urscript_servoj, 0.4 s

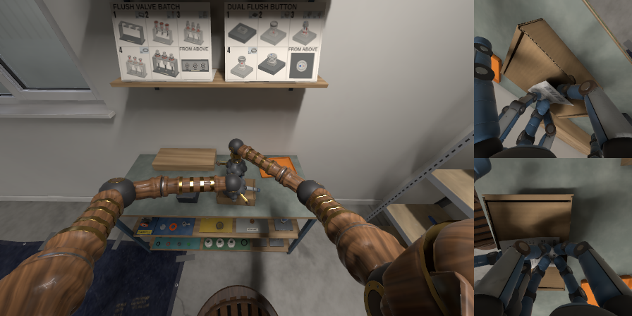R joints 23 52 -71 75 49 -95 100, 751 -87 101, -1 1 -100, 55 -83 -1, 18, tips 0 -20 179, 17 -1 178, -2 18 178, -20 -1 179. L joints 22 66 -107 101 33 -73 82, 676 -73 110, 48 -10 -87, -85 17 -49, 28, tips 0 24 178, 140 0 163, 0 -23 178, -143 0 161. Torso joints 448. Base. Camera 119 -11 917, 71 -9 -70, -13 -99 0
servoj([0.4094, 0.9068, -1.2446, 1.3049, 0.8575, -1.6546, 1.7376]) # right
rq_move(232) # right
set_thumb([0.000, -0.020, 0.179]) # right
set_index([0.017, -0.001, 0.178]) # right
set_middle([-0.002, 0.018, 0.178]) # right
set_ring([-0.020, -0.001, 0.179]) # right
servoj([0.3838, 1.1508, -1.8698, 1.7709, 0.5694, -1.2709, 1.4272]) # left
rq_move(219) # left
set_thumb([0.000, 0.024, 0.178]) # left
set_index([0.140, 0.000, 0.163]) # left
set_middle([0.000, -0.023, 0.178]) # left
set_ring([-0.143, 0.000, 0.161]) # left
set_torso([0.448])
set_base([0.000, 0.000, 0.0000])

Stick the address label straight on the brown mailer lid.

servoj([0.4148, 0.8919, -1.2628, 1.3137, 0.8266, -1.6346, 1.7518]) # right
rq_move(222) # right
set_thumb([0.000, -0.021, 0.179]) # right
set_index([0.023, 0.001, 0.181]) # right
set_middle([0.002, 0.024, 0.181]) # right
set_ring([-0.021, 0.001, 0.180]) # right
servoj([0.3999, 1.1703, -1.8545, 1.8353, 0.6977, -1.3351, 1.4045]) # left
rq_move(197) # left
set_thumb([0.000, 0.034, 0.179]) # left
set_index([0.146, 0.000, 0.158]) # left
set_middle([0.001, -0.037, 0.179]) # left
set_ring([-0.147, 0.000, 0.157]) # left
set_torso([0.447])
set_base([0.000, 0.000, 0.0003])
